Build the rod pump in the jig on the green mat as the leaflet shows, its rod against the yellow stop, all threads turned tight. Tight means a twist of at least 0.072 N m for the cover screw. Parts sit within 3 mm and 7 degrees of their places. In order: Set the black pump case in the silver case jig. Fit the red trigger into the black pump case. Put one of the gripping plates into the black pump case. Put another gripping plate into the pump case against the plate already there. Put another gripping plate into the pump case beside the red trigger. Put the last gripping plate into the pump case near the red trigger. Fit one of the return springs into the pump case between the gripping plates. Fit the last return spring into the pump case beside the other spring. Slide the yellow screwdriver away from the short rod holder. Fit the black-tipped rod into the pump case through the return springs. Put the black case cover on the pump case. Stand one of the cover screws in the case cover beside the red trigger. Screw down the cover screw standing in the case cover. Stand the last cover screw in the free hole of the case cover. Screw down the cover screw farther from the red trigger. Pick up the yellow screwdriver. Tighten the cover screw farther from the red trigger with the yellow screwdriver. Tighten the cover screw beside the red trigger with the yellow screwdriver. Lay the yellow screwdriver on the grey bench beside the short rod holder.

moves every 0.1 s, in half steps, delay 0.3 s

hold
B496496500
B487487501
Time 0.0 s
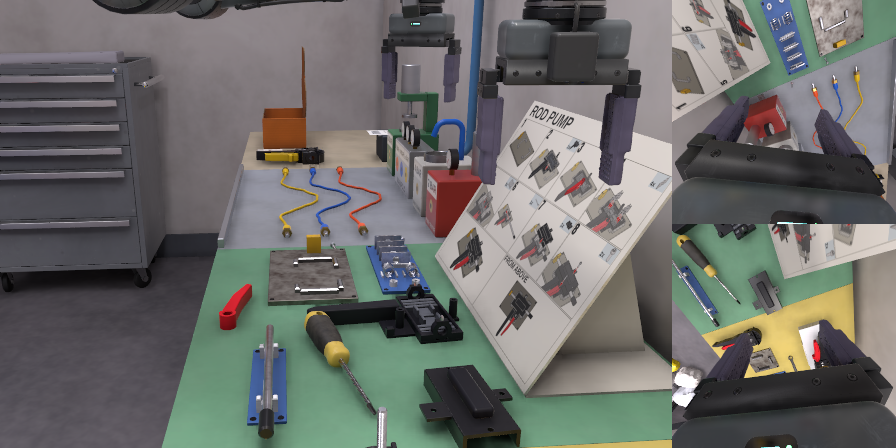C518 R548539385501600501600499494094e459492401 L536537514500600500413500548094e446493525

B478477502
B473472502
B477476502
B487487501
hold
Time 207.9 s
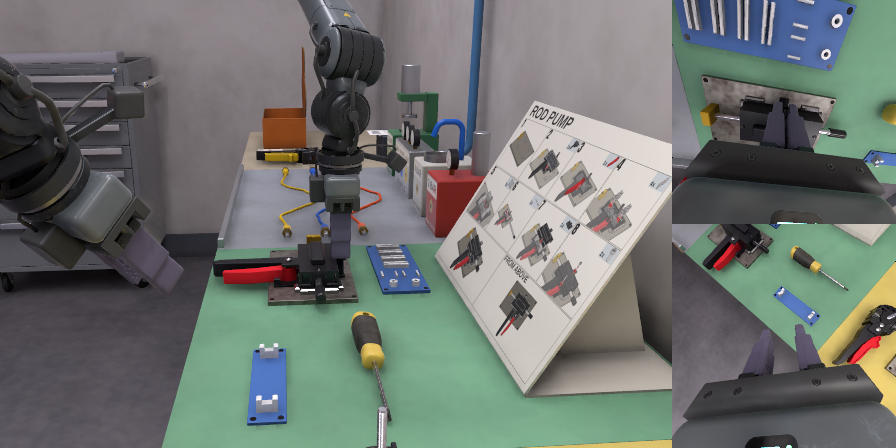C518 R460562387537577553582500442032e418448309 L503592480500600500488500401008e485475534

L499500499500604500500e500498500
L500500500500604500500e500498500
L500500500500604500500e501496499
L500500500500604500500e501498499
L500500500500604500500e499502501
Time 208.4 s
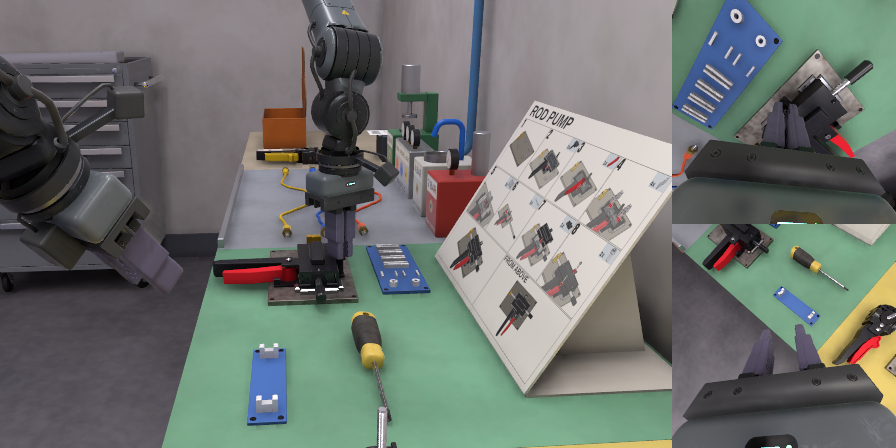C518 R460562387537577553582500442032e418448309 L503592480500600500410500455008e486474533

L500500500500604500500
L500500500500604500500
L500500500500604500500
L500500500500602500500
L500500500500572500500
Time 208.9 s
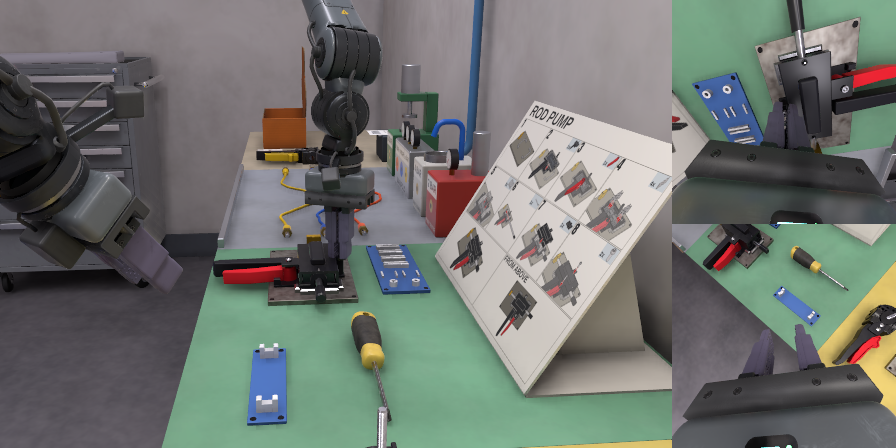C518 R460562387537577553582500442032e418448309 L503592480500600500414500551008e487471530

L500500500500530500500
L500500500500508500500
hold
L500500500500500500511
hold
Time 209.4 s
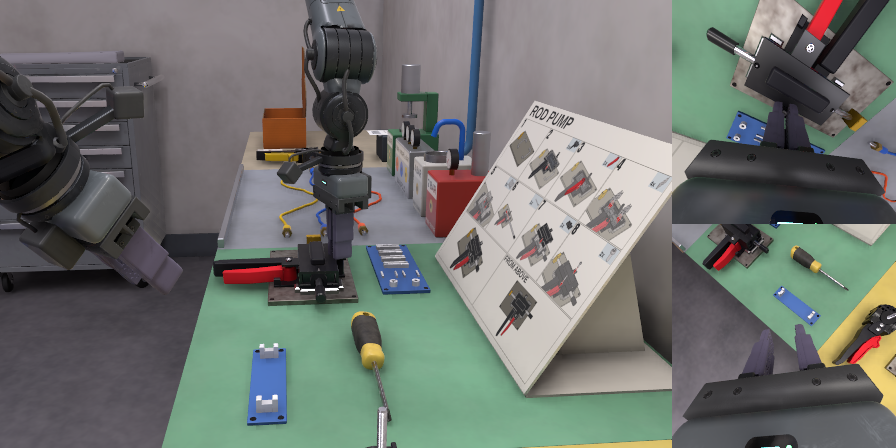C518 R460562387537577553582500442032e418448309 L503592480500600500460500591008e489466526

hold
hold
hold
hold
hold
L500484497499498501500
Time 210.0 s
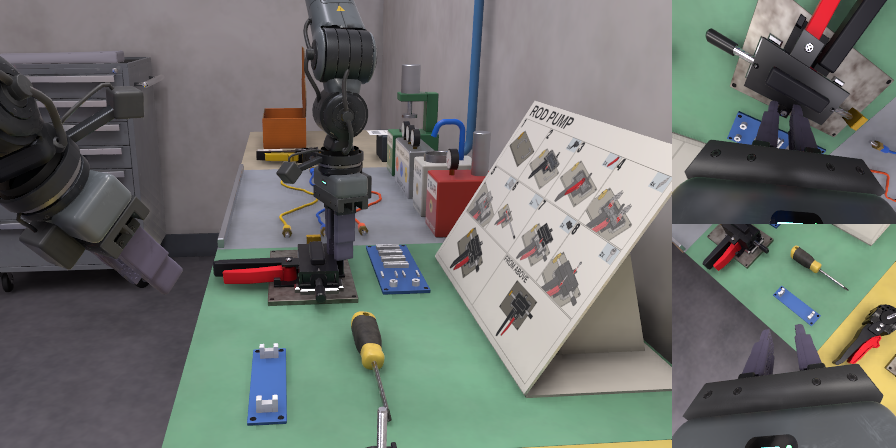C518 R460562387537577553582500442032e418448309 L503592480500600500460500592019e489466526

L500464494499494504500
L501458479495482511500
L500466456488466522500
L500478442481458529500
L498486438477454530500
L501492438475454526500
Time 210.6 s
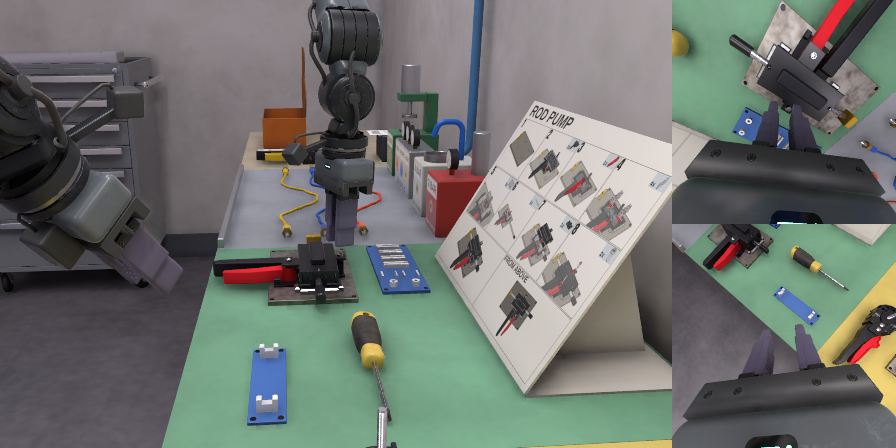C518 R460562387537577553582500442032e418448309 L503584474491599494447500585019e489463528

L503498436472454523500
L505500436469452521500
L507498435466452518500
L508498436466454515500
L511498436466454512500
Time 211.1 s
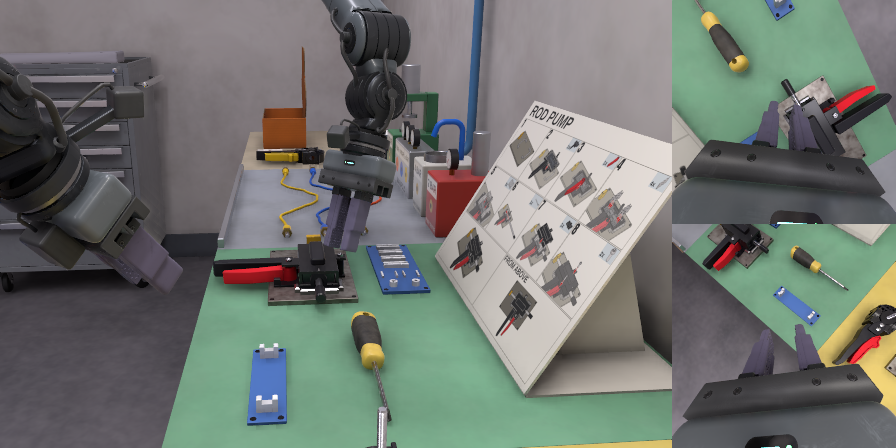C518 R460562387537577553582500442032e418448309 L503582457476590463415500553019e486474533

L512500435465454508500
L512504435462452505500
L513512440463454501500
L513518446466458498500
L510514460474468498500
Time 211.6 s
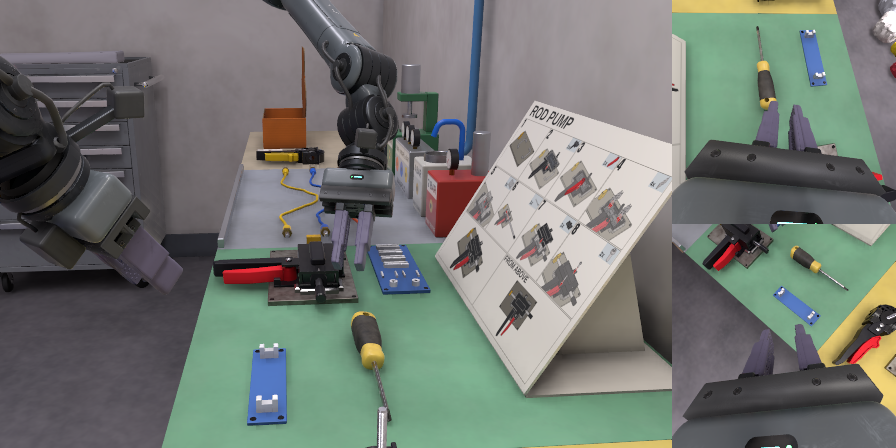C518 R460562387537577553582500442032e418448309 L506582439491569428401500512019e476491541

L505508480487484499500
L503502494496494499500
hold
L499500499
hold
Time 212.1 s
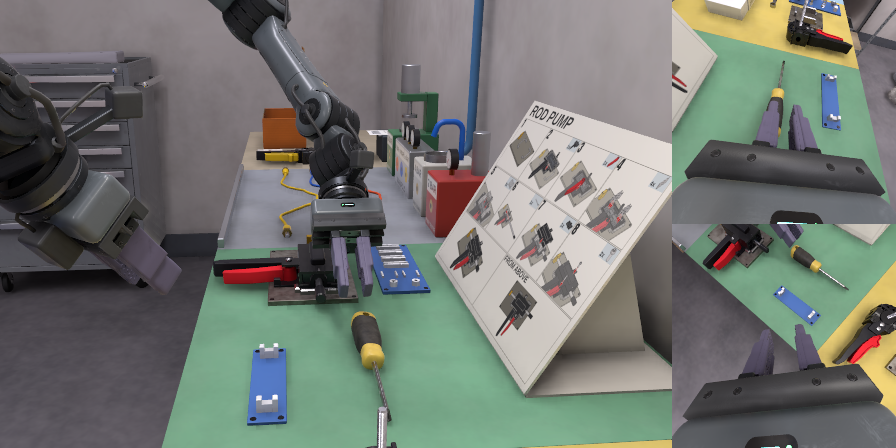C518 R460562387537577553582500442032e418448309 L508585430510555417401500488019e467504541

L500500497
hold
L500500500500500500533
hold
hold
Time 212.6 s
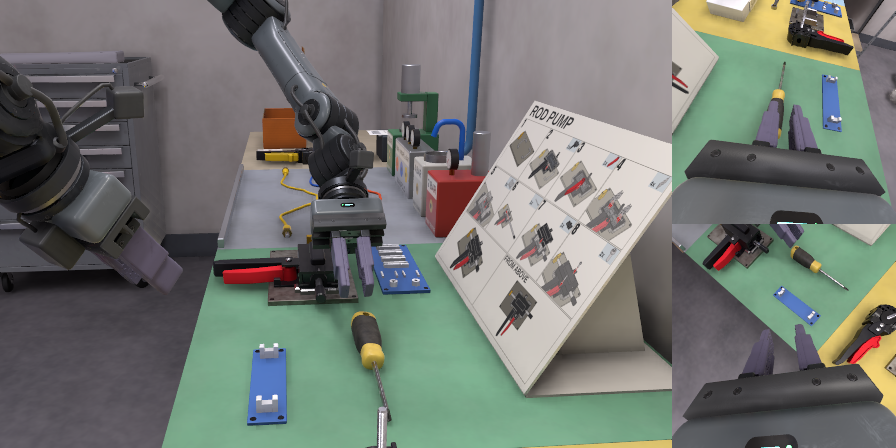C518 R460562387537577553582500442032e418448309 L508585430510555417401500488019e467504541

hold
hold
hold
L500502500
L504516487500502500500
L512536470500504500500
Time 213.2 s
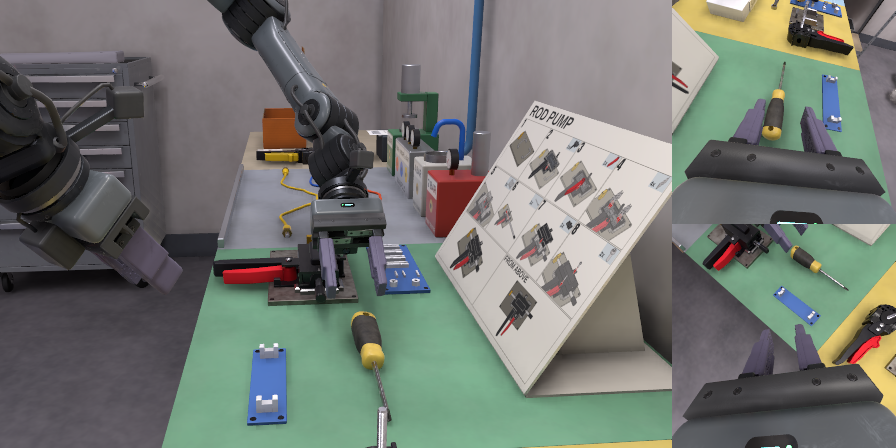C518 R460562387537577553582500442032e418448309 L508585430510555417401500488052e467504541

L515546461
L515546464500502500500
L508542480500502500500
L504534493
L501524499
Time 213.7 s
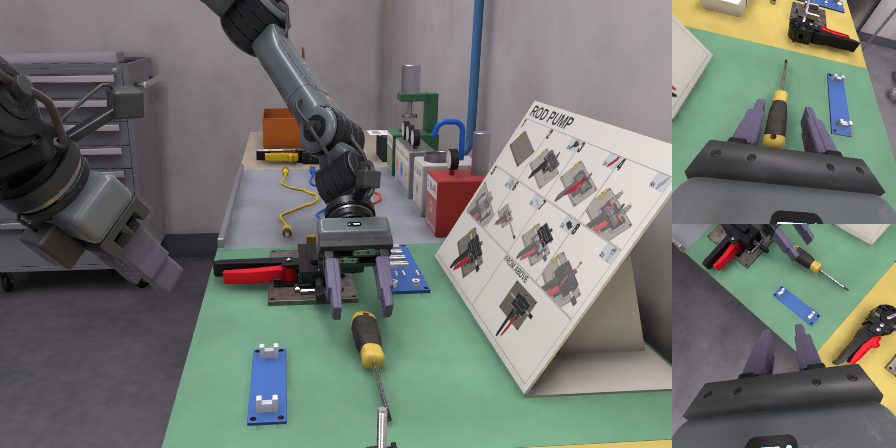C518 R460562387537577552582500442032e418448309 L510593424508554416401500490052e467508527

L500510500
hold
hold
hold
hold
